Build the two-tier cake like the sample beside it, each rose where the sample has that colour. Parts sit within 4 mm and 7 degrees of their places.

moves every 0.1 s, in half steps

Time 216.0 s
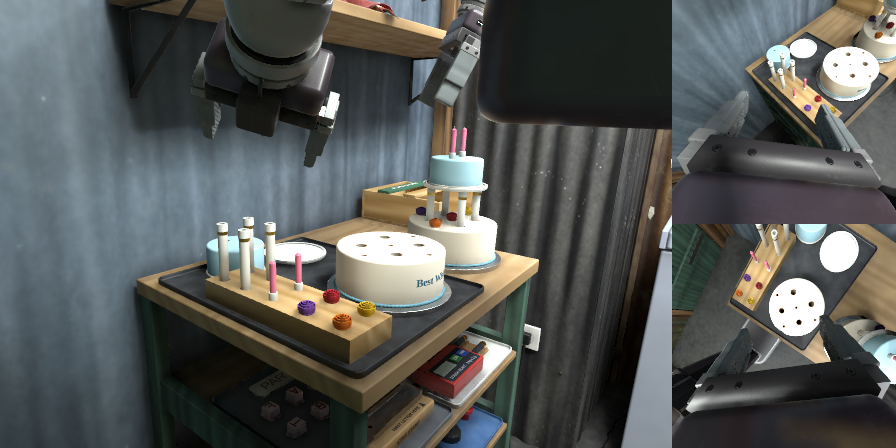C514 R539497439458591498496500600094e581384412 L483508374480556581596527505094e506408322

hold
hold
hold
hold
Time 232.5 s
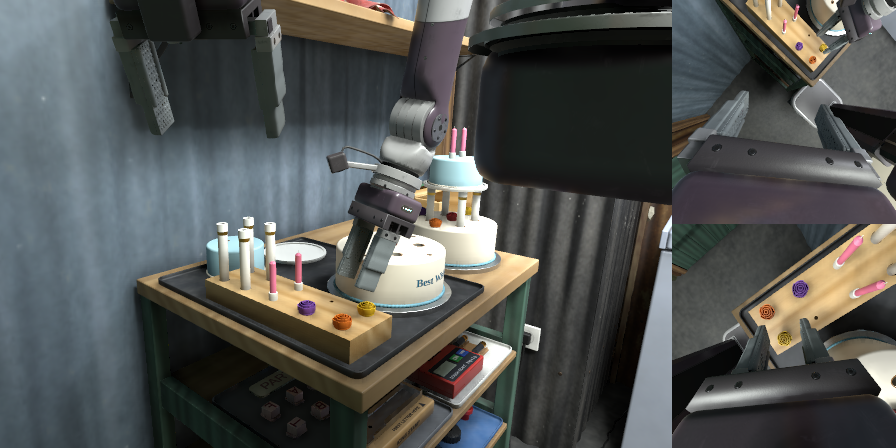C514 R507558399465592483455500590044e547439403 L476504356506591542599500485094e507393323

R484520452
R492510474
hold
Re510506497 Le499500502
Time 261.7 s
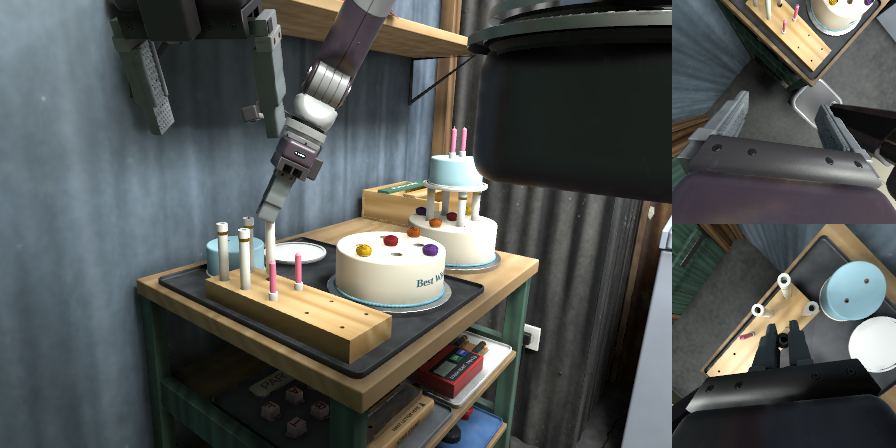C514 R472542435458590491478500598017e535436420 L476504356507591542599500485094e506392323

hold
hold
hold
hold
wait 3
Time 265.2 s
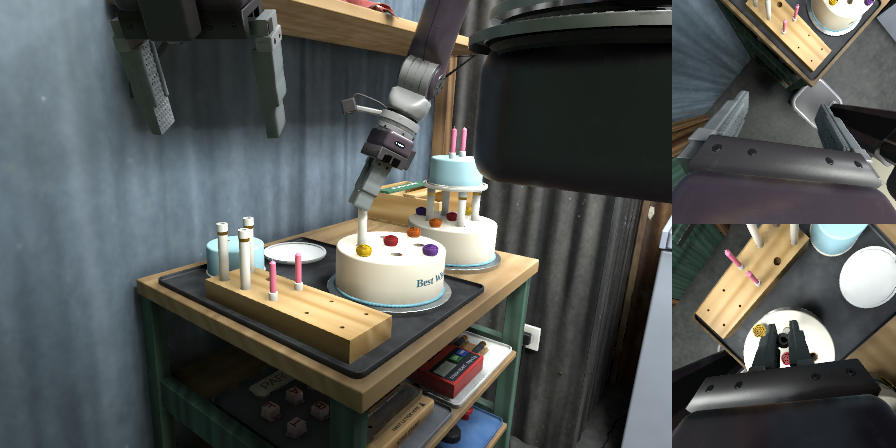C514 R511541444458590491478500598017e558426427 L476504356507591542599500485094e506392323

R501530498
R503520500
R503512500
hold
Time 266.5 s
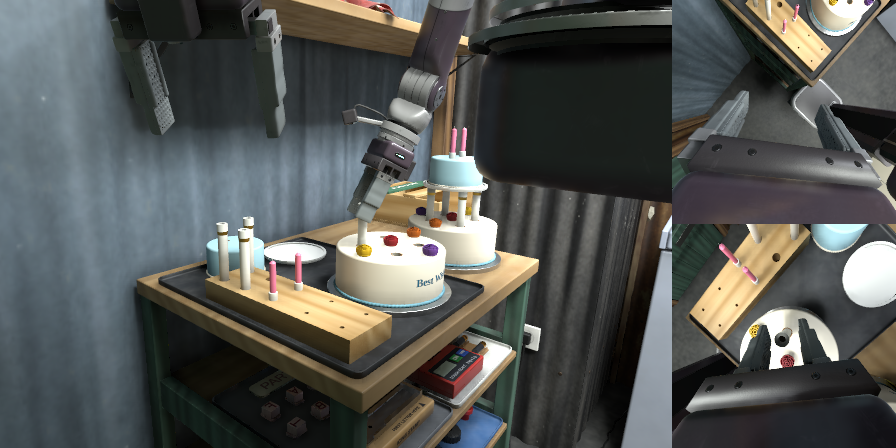C514 R511543444457590490478500598040e558429427 L476504356507591542599500485094e506392323

R507448501
R497448500
R480462500
R454478500
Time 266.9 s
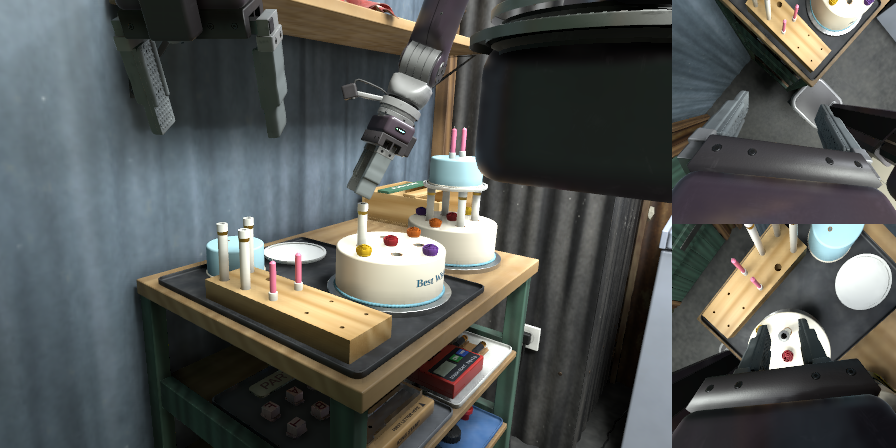C514 R510533444457590491478500598040e559421425 L476504356506591542599500485094e506392323

R429496500
R412508500
R406514500
R404518499
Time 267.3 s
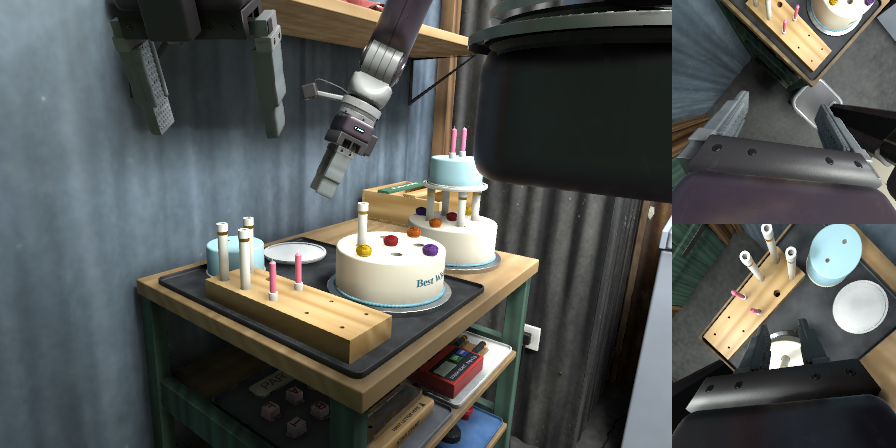C514 R492535444458590490478500598040e548426425 L476504356506591542599500485094e506392323

R406520500
R409520500
R413520501
R426516501
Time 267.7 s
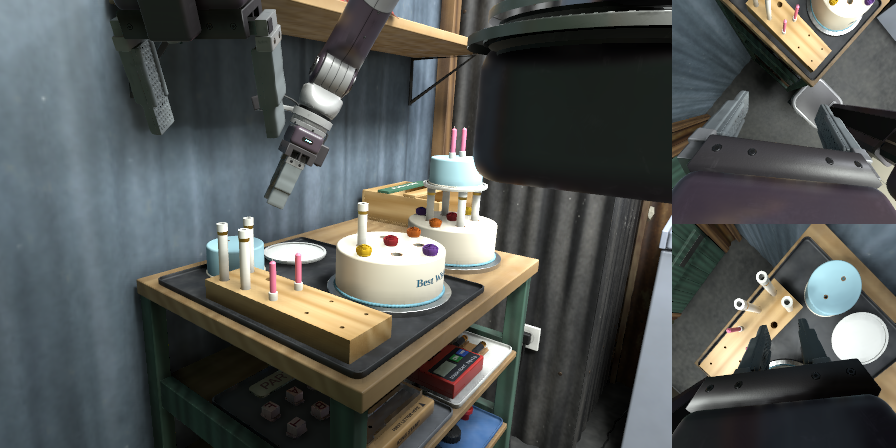C514 R472539444458590490478501598040e537436425 L476504356506591542599500485094e506392323

R449512501
R473506502
R492502501
hold
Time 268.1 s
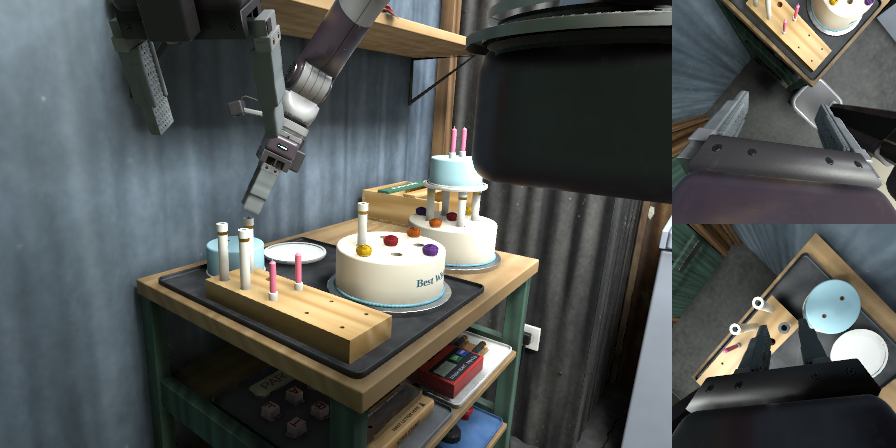C514 R465541444457590490478500598040e534442424 L476504356507591542599500485094e506392323

hold
hold
hold
R494516498
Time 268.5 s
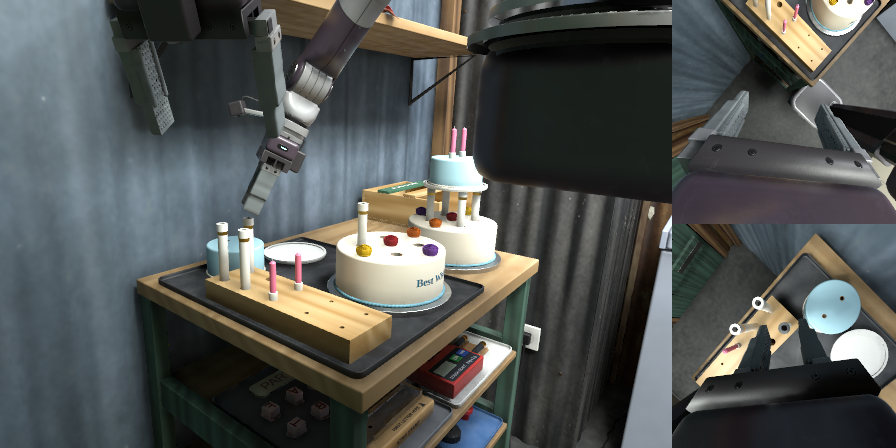C514 R464542444457590490478500598040e534442424 L476504356507591542599500485094e506392323

R487536495
R488544496
R494542498502500501494
R498528499
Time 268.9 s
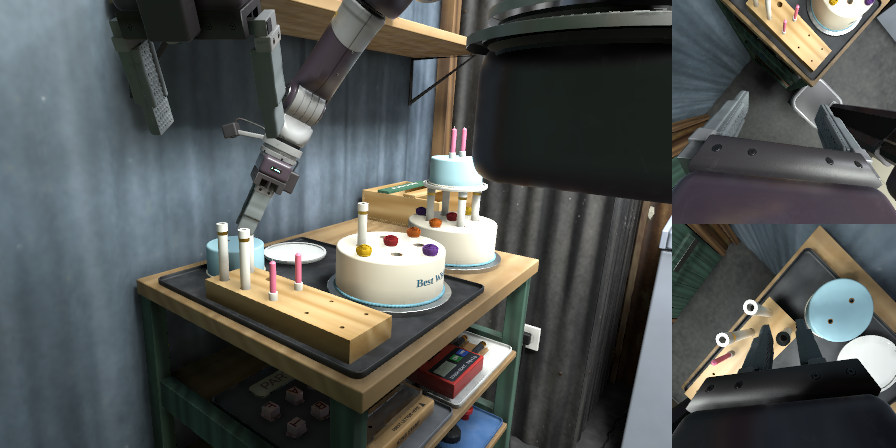C514 R462551444457590490478500598034e531451424 L476504356507591542599500485094e506392323

R501512498502500501494
R503502500
R503500500499500502497
hold
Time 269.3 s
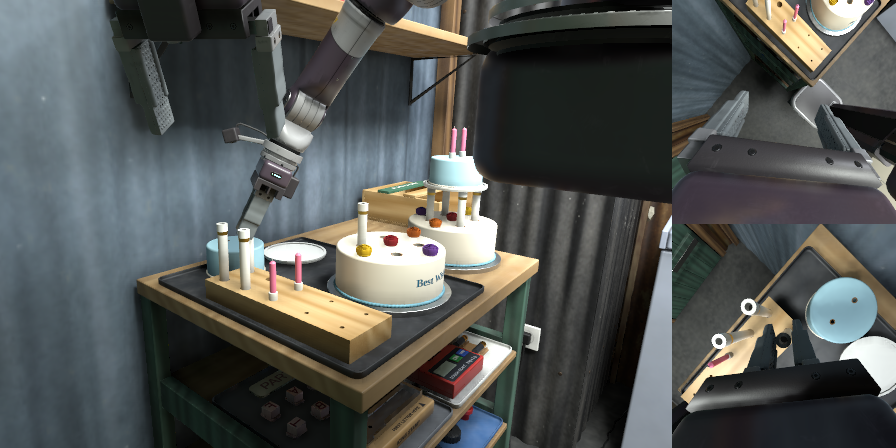C514 R462552443456589490478500598025e531452424 L476504356507591542599500485094e506392323

R503498500500500500494
hold
R503496500500500500494
hold
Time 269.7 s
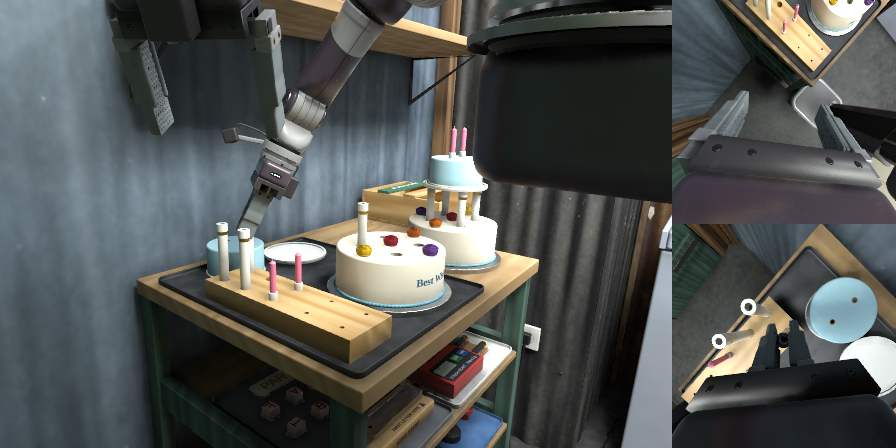C514 R462552443457590490478500598017e531452424 L476504356507591542599500485094e506392323

hold
R503490500
R503482500500500500494
R503470500
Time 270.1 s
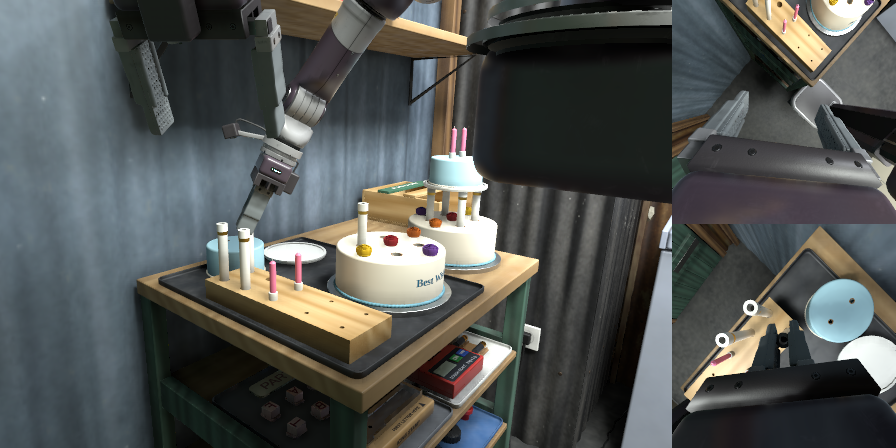C514 R462550444457590490478500598017e531451424 L476504356507591542599500485094e506392323

R503462500
R503456500
R503458500
R504474498
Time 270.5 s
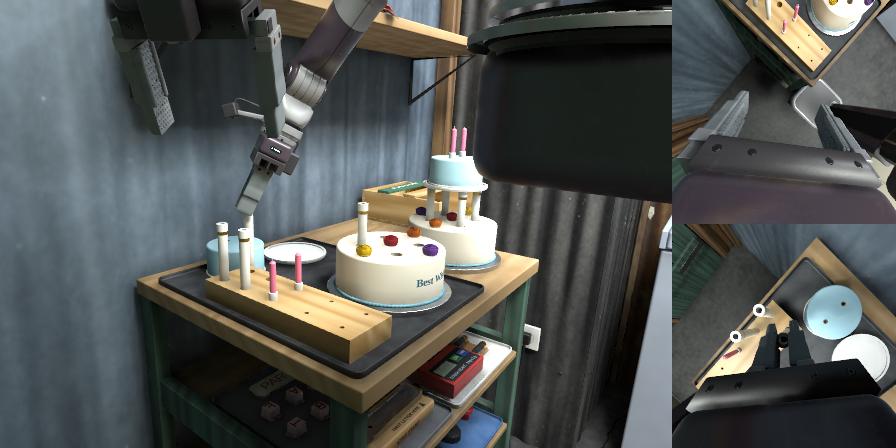C514 R462542444457590490478500598017e532444424 L476504356507591542599500485094e506392323

R503490500
hold
hold
R507486501
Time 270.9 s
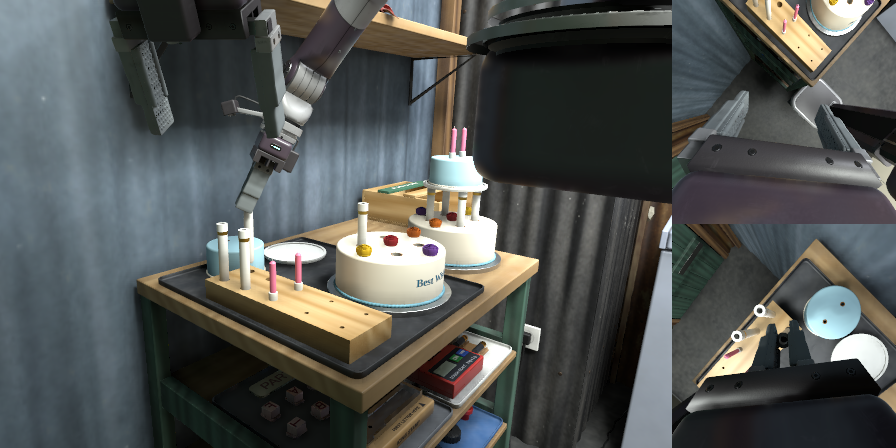C514 R462541444457590490478500598017e532443424 L476504356507591542599500485094e506392323

R519472502
R547462508
R575462515
R594468520
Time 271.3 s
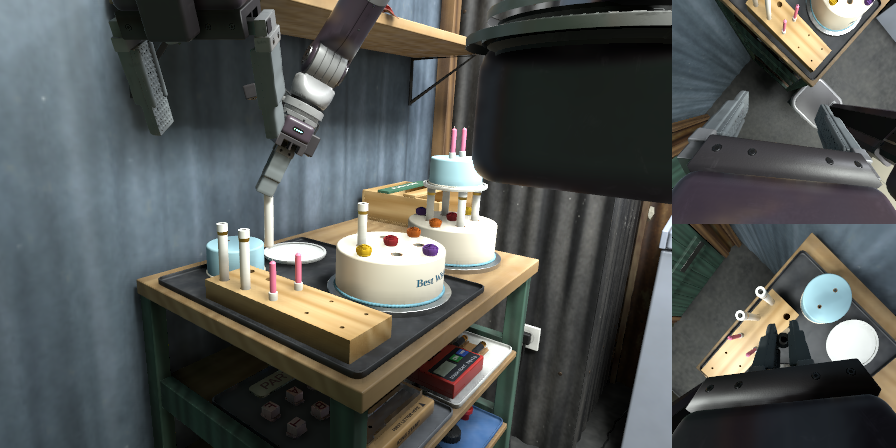C514 R473534446456589491479500598017e538434425 L476504356507591542599500485094e506392323

R601476520
R604482523
R604488523
R605492521
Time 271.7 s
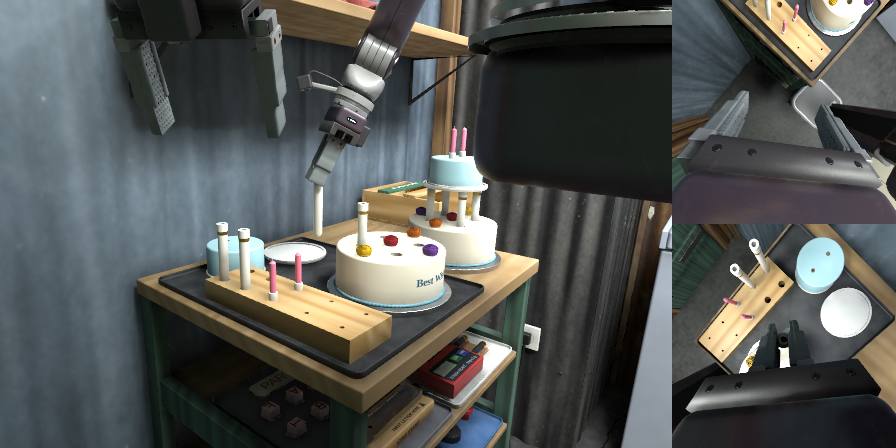C514 R494530451456589491478500598017e550424428 L476504356507591542599500485094e506392323

R605492521500500500500
R604492520
R604492520
R601494520
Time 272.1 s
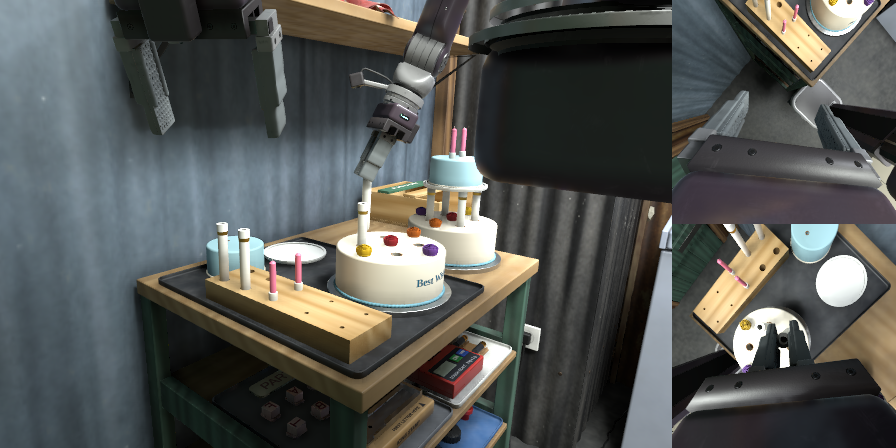C514 R516529456456589491479499598017e563419431 L476504356507591542599500485094e506392323

R594494520
R572496515
R547498508
R523502503
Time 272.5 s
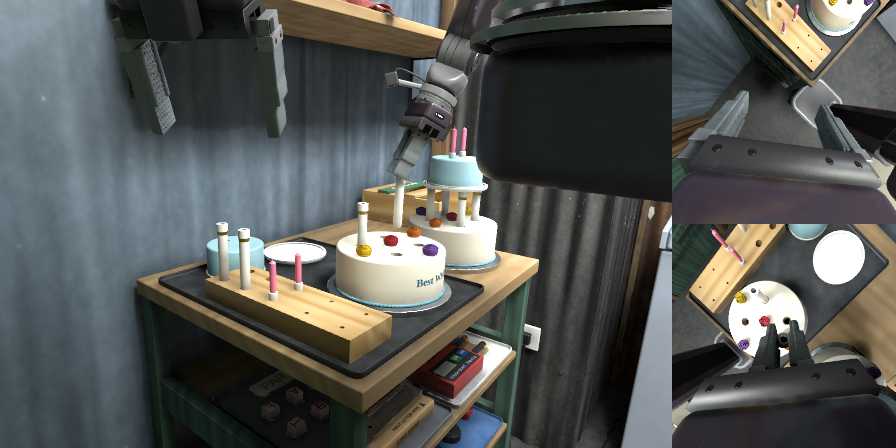C514 R529528459456590491478500598017e572417434 L476504356507591542599500485094e506392323

R508500499
hold
hold
hold
R484500495
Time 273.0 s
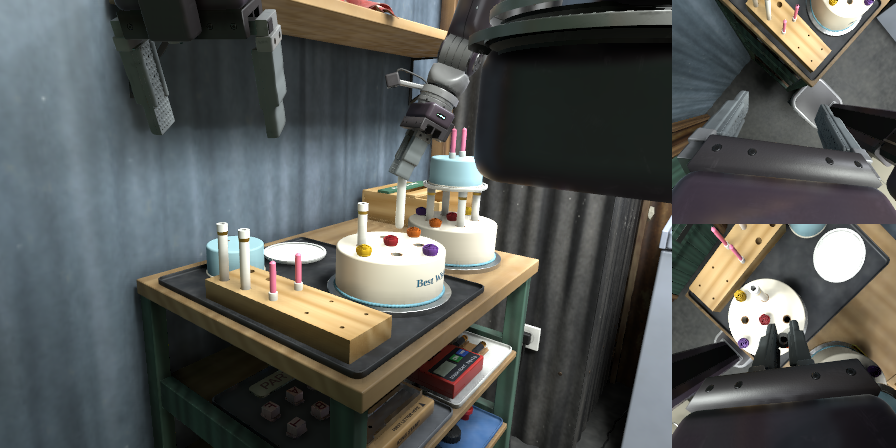C514 R530528459457590491478500598017e572417434 L476504356507591542599500485094e506392323

R468504493
R466508491
R478510493
R491512495
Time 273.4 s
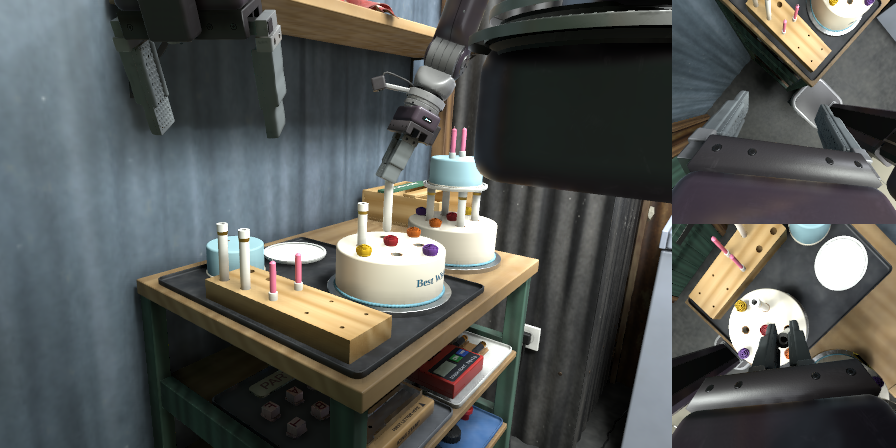C514 R523530458457590491478500598017e568419434 L476504356507591542599500485094e506392323

R500514497
R501520498
R501526498
R501534498
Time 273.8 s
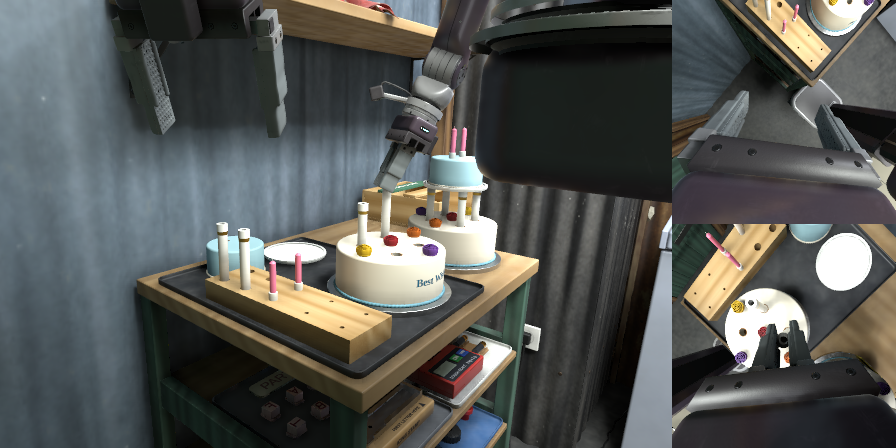C514 R523535458457590490478500598017e567423435 L476504356506591542599500485094e506392323

R503540500
R503538500
R501532498
R501520498
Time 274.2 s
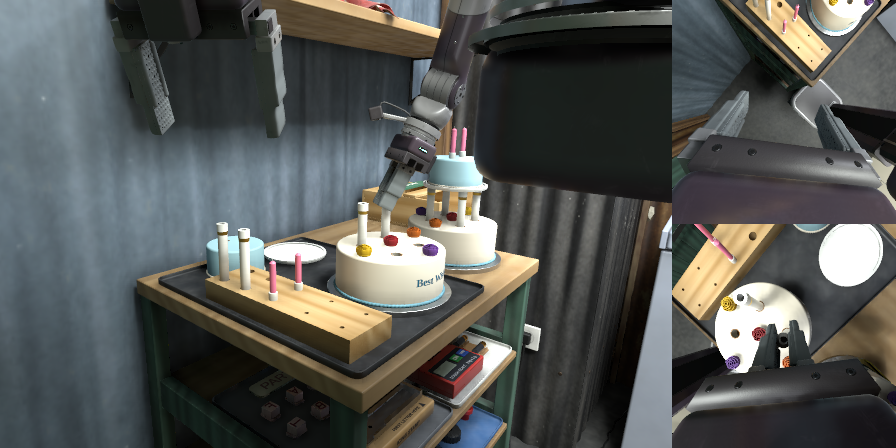C514 R523543458457590490478500598017e565430437 L476504356507591542599500485094e506392323

R501510498
hold
hold
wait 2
R503500500500500500523
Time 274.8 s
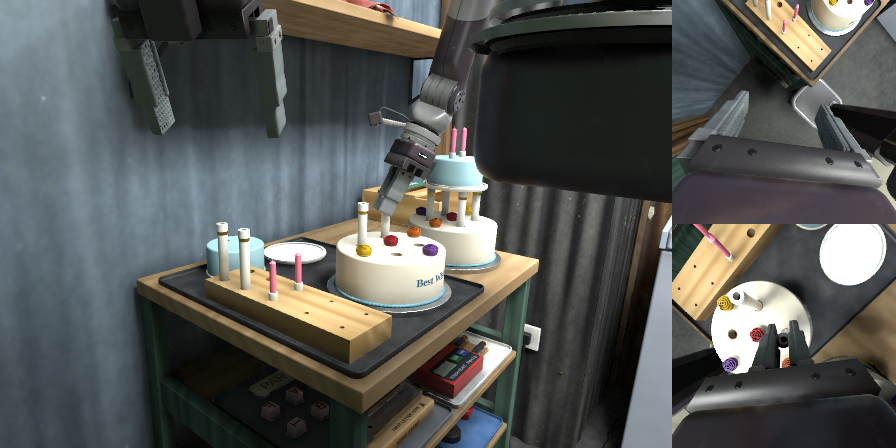C514 R523545458457590491478500598017e565431438 L476504356507591542599500485094e506392323

hold
R501498498
hold
R502496497
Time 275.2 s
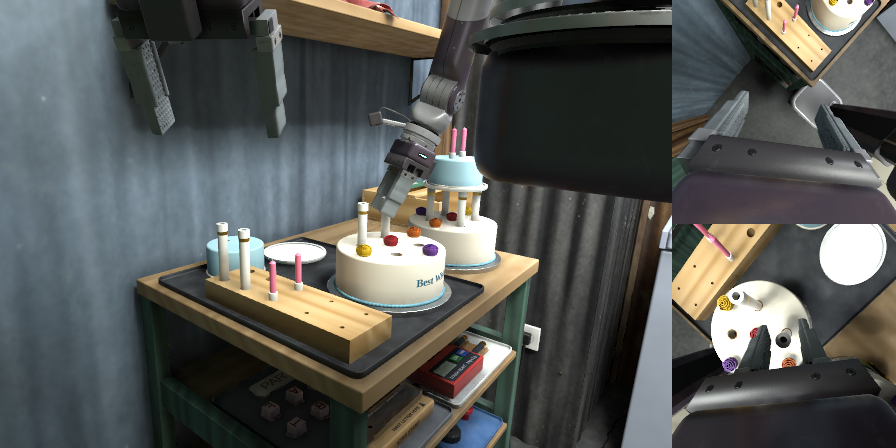C514 R523545458457590491478500598040e565431438 L476504356507591542599500485094e506392323

R504484498
R504470501
R504454501
R504448498
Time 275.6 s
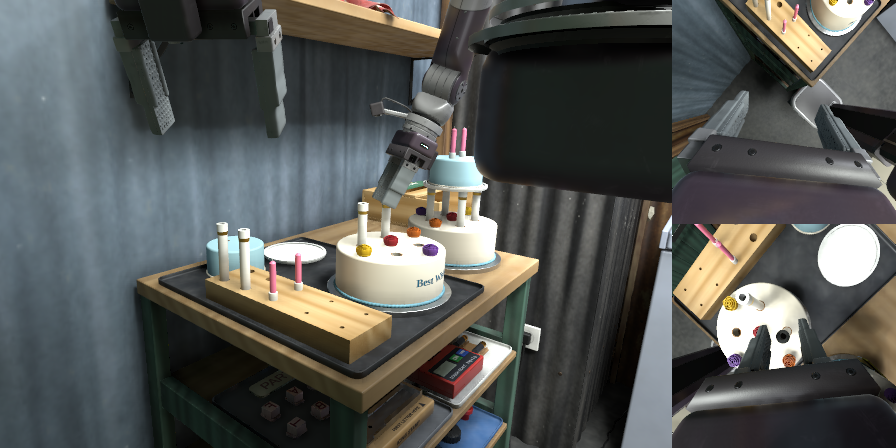C514 R523539458457590491479500598040e566426436 L476504356507591542599500485094e506392323

R489454489
R467466477
R440482463
R417496453
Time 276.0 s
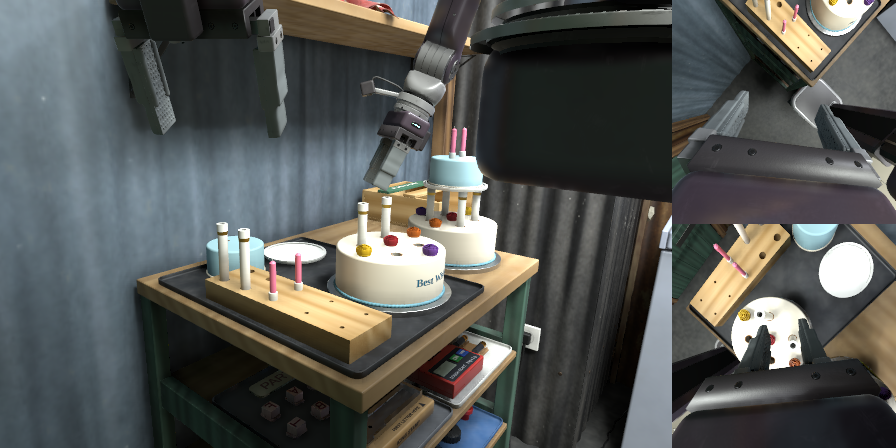C514 R519532455457590491478500598040e563420431 L476504356506591542599500485094e506392323

R407506447500500500500
R406512445
R408514446500500500500
R409516444
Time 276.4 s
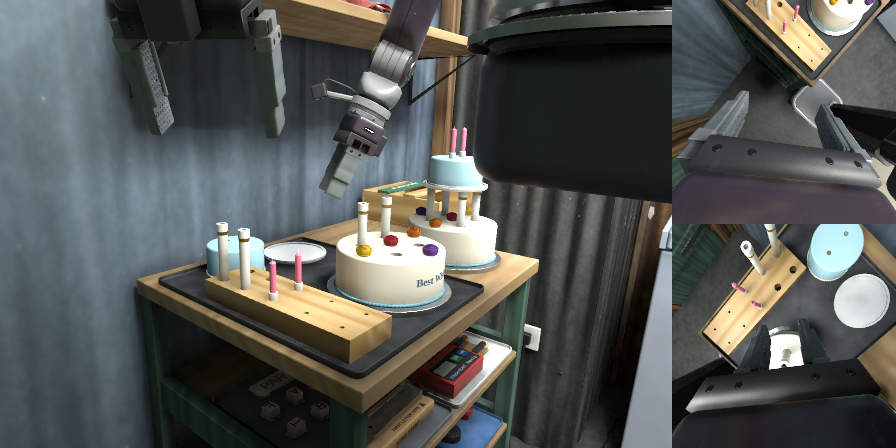C514 R496535442458590491478500598040e550424425 L476504356506591542599500485094e506392323

R408518446500500500500
R408518446
R411518448500500500500
R416518452
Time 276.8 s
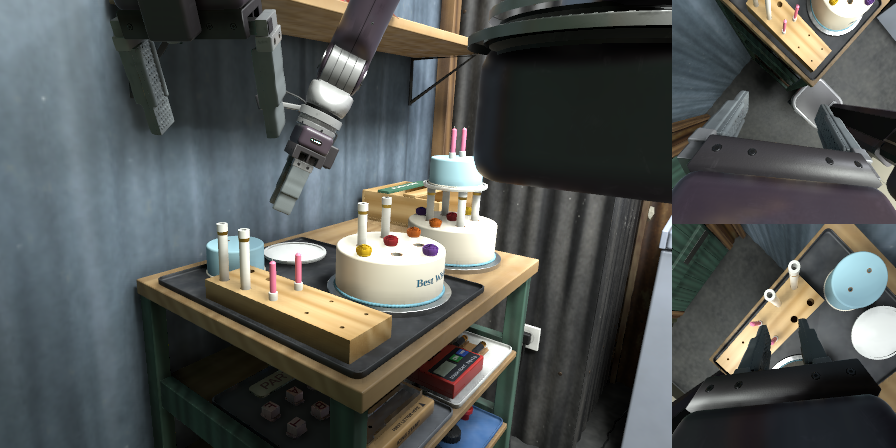C514 R476539430459591490478500598040e537430417 L476504356506591542599500485094e506392323

R437514464502500501500
R460510476
R480504490
hold
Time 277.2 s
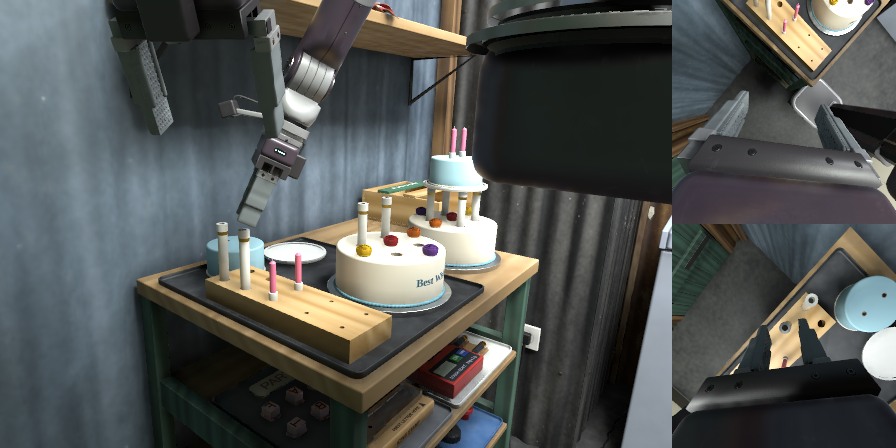C514 R466541425459591491478500598040e531435413 L476504356507591542599500485094e506392323

hold
R503498502500500500500
hold
R503498500
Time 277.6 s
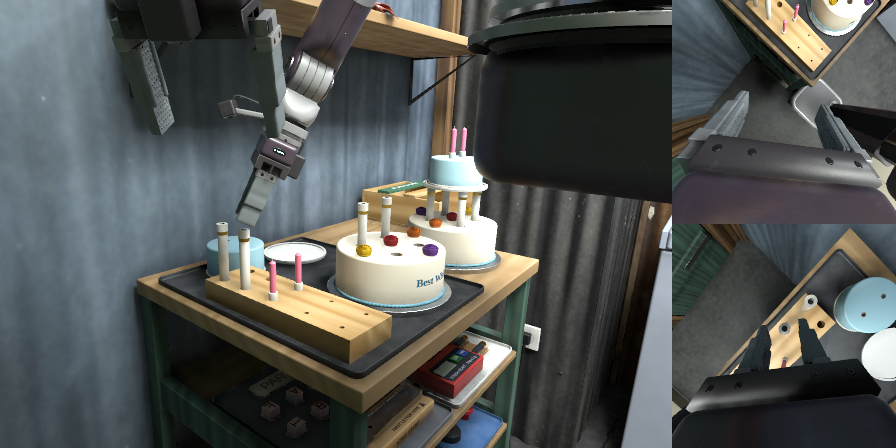C514 R466541425459591491478500598040e531435414 L476504356507591542599500485094e506392323

hold
hold
R496516499
R488536496
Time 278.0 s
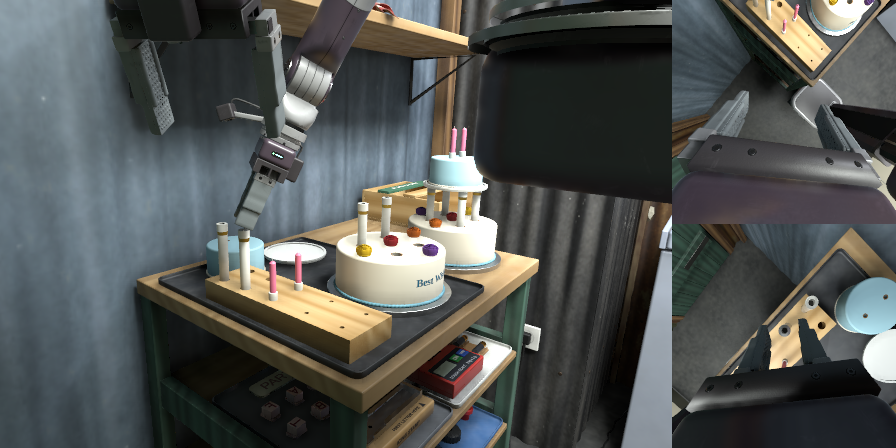C514 R465544424459591491478500598040e531437414 L476504356506591542599500485094e506392323

R490546497
R494542498500500500494
R500528500
R503512500499500502494
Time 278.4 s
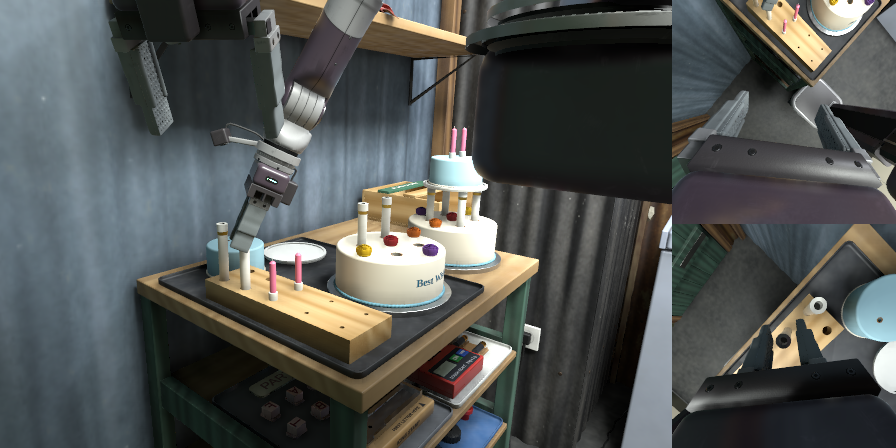C514 R463552424459591491478500598027e528445414 L476504356507591542599500485094e506392323

hold
R503500500502500501497
hold
R503498500500500500494
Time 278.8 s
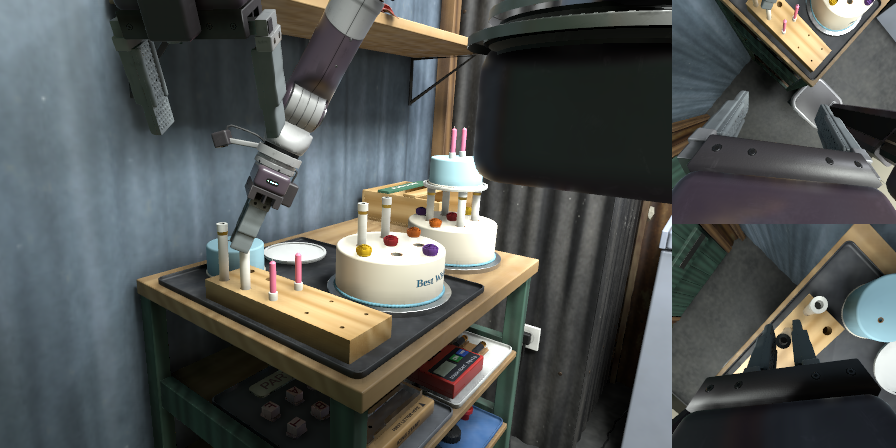C514 R463552424458591491478500598018e528446414 L476504356507591542599500485094e506392323

hold
R503498500500500500494
hold
hold
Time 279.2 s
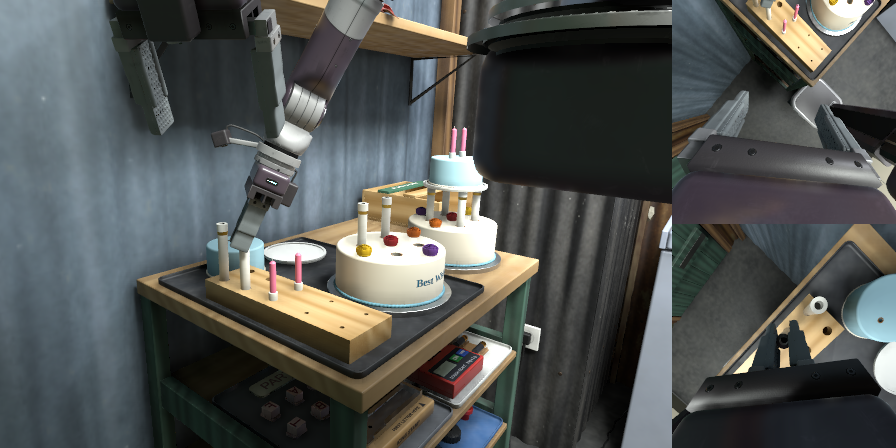C514 R463552424459591491478500598017e528445414 L476504356507591542599500485094e506392323

R504490501
R504482501500500500494
R503470500
R503460500
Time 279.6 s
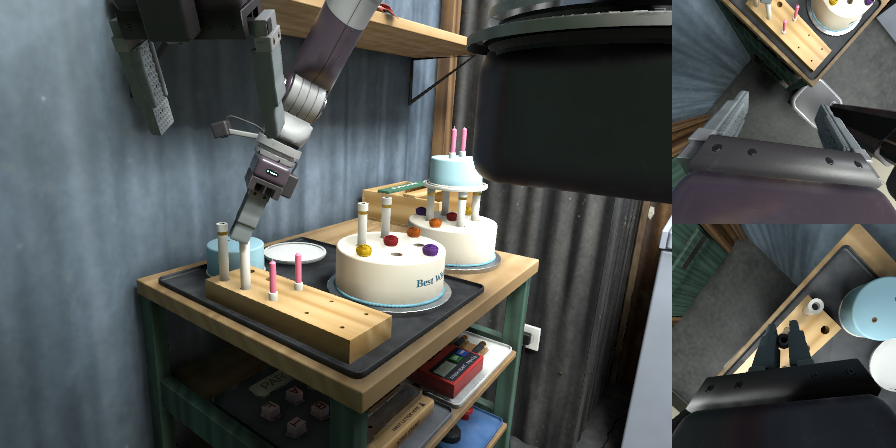C514 R463548424459591491478500598017e529443414 L476504356507591542599500485094e506392323

R503456500
R503458500
R504474498
hold
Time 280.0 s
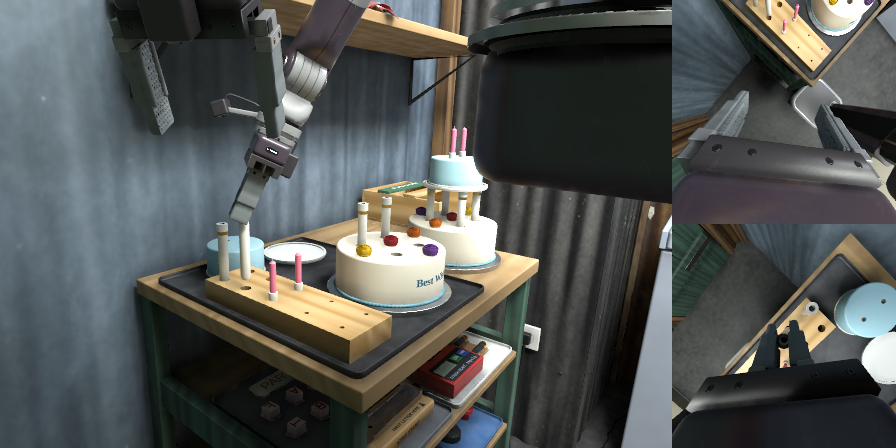C514 R464541424459591491478500598017e530436413 L476504356507591542599500485094e506392323

hold
hold
R504484501
R513466503
R539448505
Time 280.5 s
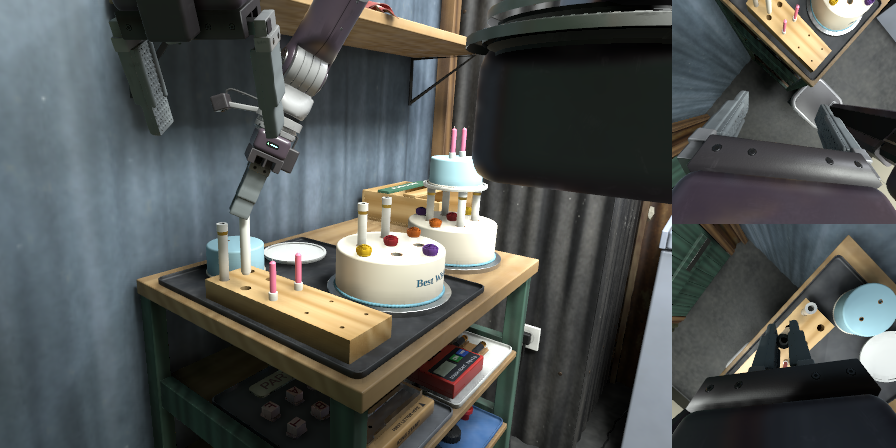C514 R464538424458591491478500598017e531433413 L476504356507591542599500485094e506392323

R568444507
R591452510
R604466513
R610476515
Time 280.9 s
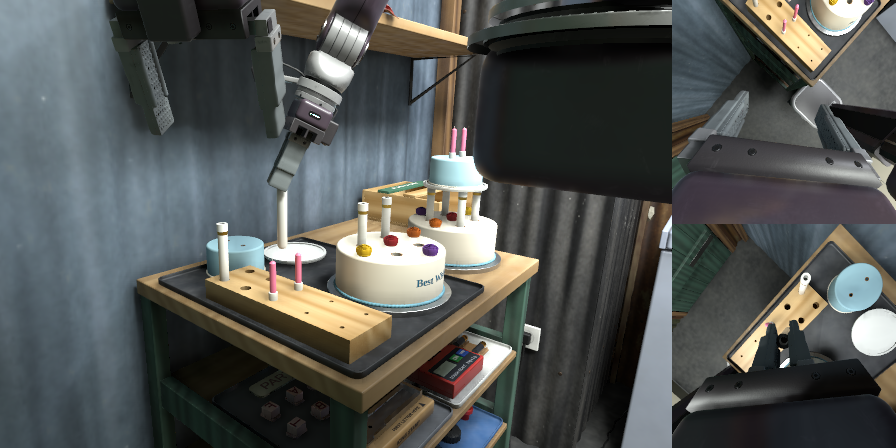C514 R481528427458590491478499598017e543420414 L476504356507591542599500485094e506392323

R610484515498500499500
R611490513
R611494513
R613496512
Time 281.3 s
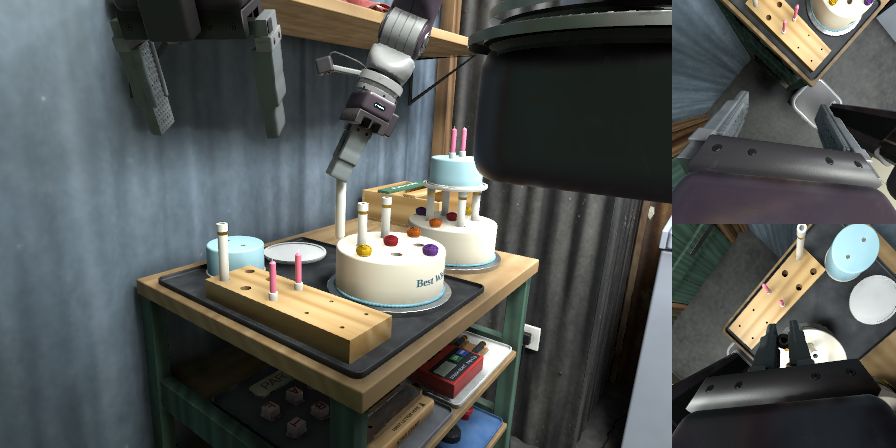C514 R504525430458590491479500598017e557413415 L476504356507591542599500485094e506392323

R611500513
R609504514
R600510512500500500500
R573516507
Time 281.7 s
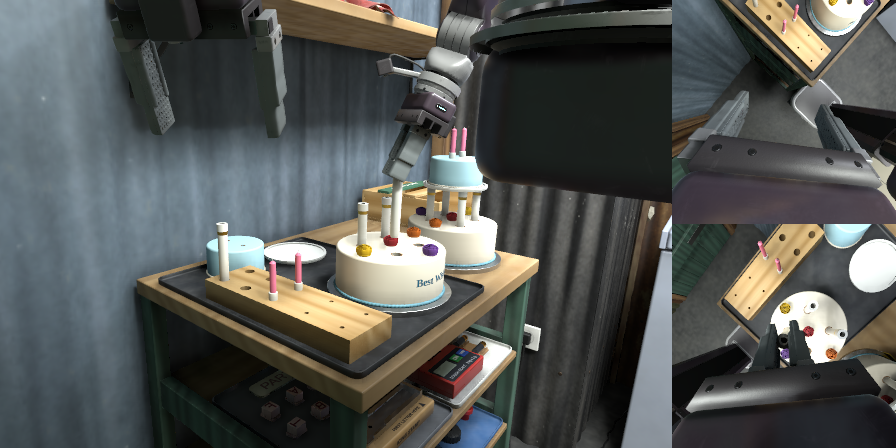C514 R524525433458590491479500598017e571411417 L476504356507591542599500485094e506392323

R543518503
R519512502
hold
hold
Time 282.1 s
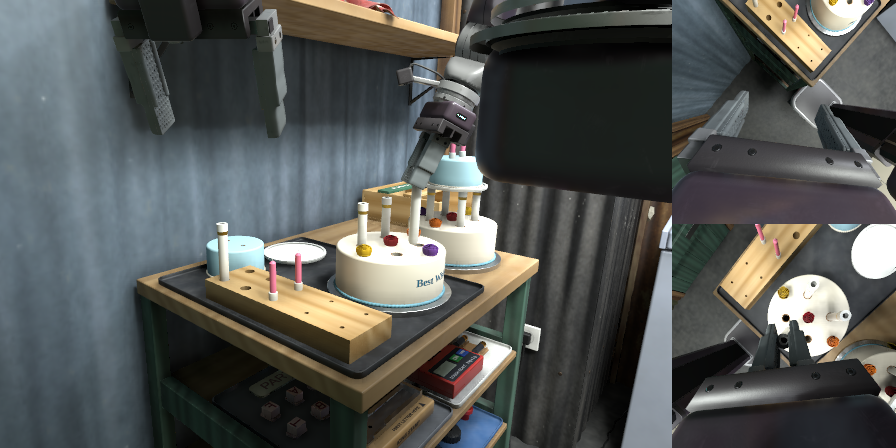C514 R532528434458590491478500598017e574413418 L476504356507591542599500485094e506392323

R502500497
hold
hold
hold
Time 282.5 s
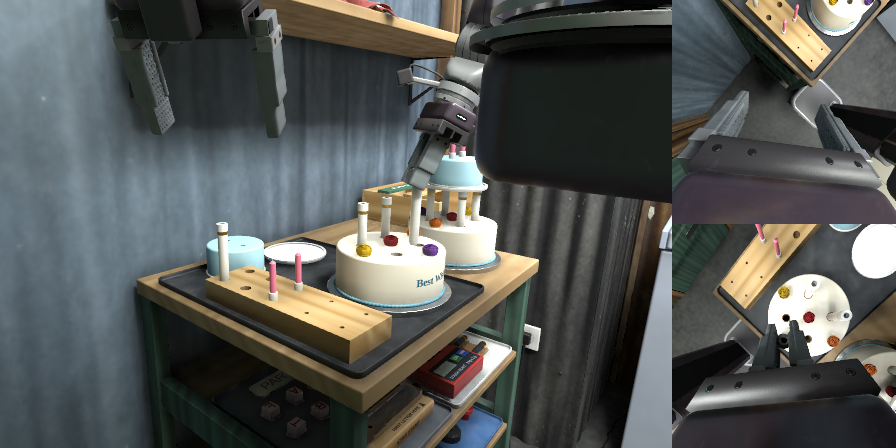C514 R532529434458590491478500598017e574413418 L476504356507591542599500485094e506392323

R484502495
R467504490
R467506490
R475508493
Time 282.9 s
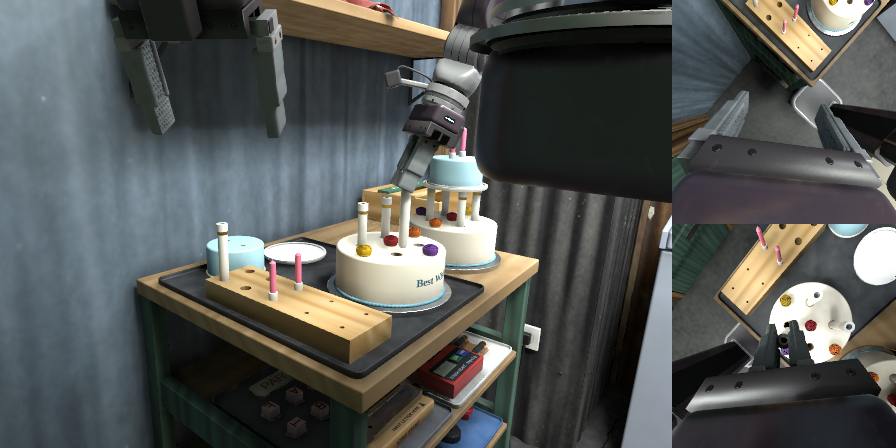C514 R527530432459591491478500598017e570414417 L476504356506591542599500485094e506392323

R490512497
R498514499
R503520500
R503526500
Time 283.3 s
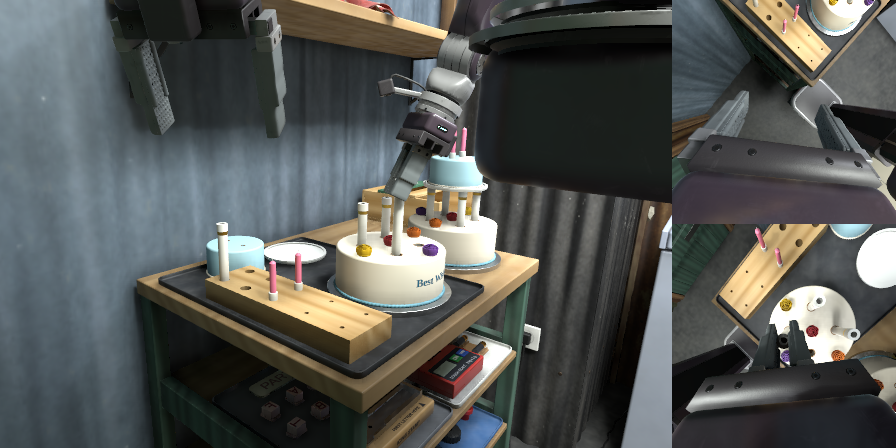C514 R525533432458590491478500598017e568418418 L476504356507591542599500485094e506392323

R503534500
R503540500
R503538500
R503530500
